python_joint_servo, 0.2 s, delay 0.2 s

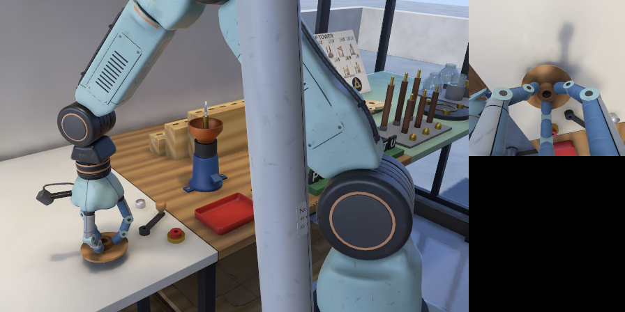R joints -28 24 110 -9 38 82, 386 211 42, 0 -1 -100, 67 -74 1, 27, tips 0 -21 146, 18 11 145, -19 10 146. Torso joints 190. Base. Camera -306 468 552, 69 -59 -42, -64 -77 3
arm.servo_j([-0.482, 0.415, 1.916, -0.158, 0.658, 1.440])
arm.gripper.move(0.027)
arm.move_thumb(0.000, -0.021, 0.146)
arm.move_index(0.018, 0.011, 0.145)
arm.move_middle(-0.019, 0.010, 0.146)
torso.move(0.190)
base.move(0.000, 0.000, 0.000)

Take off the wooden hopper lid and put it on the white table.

arm.servo_j([-0.485, 0.453, 1.923, -0.162, 0.609, 1.452])
arm.gripper.move(0.012)
arm.move_thumb(0.000, -0.015, 0.144)
arm.move_index(0.010, 0.006, 0.142)
arm.move_middle(-0.011, 0.004, 0.142)
